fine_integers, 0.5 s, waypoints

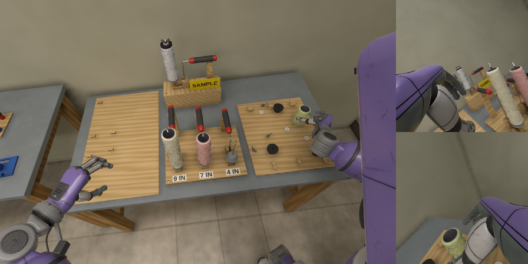R 452 -456 137, 81 -17 -56, -21 -98 0, 52, tips 15 1 124, 15 93 126, 6 43 74, -10 40 65. L 550 335 313, 27 -53 -81, -58 58 -58, 51, tips 15 -14 124, 24 -80 125, 6 -79 125, -10 -40 66. Base. Camera 212 189 861, 49 -24 -84, -51 -86 -6
45168,-45616,13650,26823,-2874,14153,5151,1509,136,12435,1468,9251,12573,643,4323,7378,-1036,3991,6547,54985,33451,31269,-10336,27289,-9523,5063,1507,-1385,12431,2383,-7952,12524,596,-7944,12528,-1004,-4027,6598,0,0,0

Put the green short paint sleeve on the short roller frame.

45552,-48179,11613,26576,-3468,14024,5189,1426,160,12429,1475,9197,12572,644,4357,7352,-1001,3965,6473,54987,33449,31225,-10342,27300,-9510,5066,1511,-1390,12432,2382,-7955,12523,594,-7939,12528,-1003,-4027,6606,18,11,-1
